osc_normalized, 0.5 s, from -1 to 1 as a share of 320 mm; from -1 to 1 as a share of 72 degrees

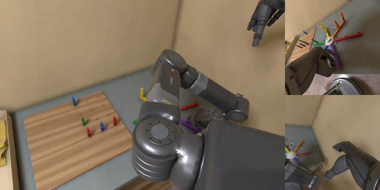R 435 44 505, -1 0 -100, 100 0 -1, 96, tips 15 -12 123, 21 106 124, 4 106 125, -13 107 122, -28 104 102. L 407 86 63, 1 -3 -100, -29 -96 3, 2, tips 15 -33 124, 17 -55 125, 6 -45 63, -11 -43 56, -22 -42 51. Base. Camera -176 200 741, 69 21 -69, 33 -94 4

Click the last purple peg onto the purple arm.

[-0.001, 0.000, 0.000, 0.000, 0.000, 0.000, -1.00, 0.000, 0.000, 0.000, 0.000, 0.000, 0.000, 0.000, 0.000, 0.000, 0.000, 0.000, 0.000, 0.000, 0.000, 0.000, -0.008, 0.003, 0.006, 0.000, 0.001, -0.011, 0.92, -0.007, 0.053, 0.015, -0.007, -0.055, 0.021, 0.000, 0.000, 0.000, 0.000, 0.000, 0.000, 0.000, 0.000, 0.000, 0.000, 0.000, 0.000]
